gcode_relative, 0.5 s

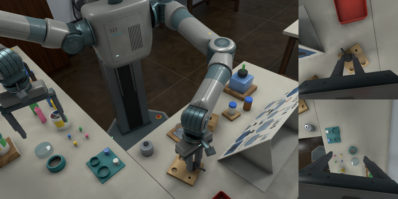R 438 -455 258, 0 0 -100, 0 -100 0, 128. L 712 -20 35, 0 0 -100, 14 -99 0, 30. Base. Camera 1116 -310 833, -70 26 -67, 44 89 -11

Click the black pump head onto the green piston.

T2 G91 G1 X-2.8 Y4.1 Z52.5 A0.1 B-0.1 C6.8 S20.3
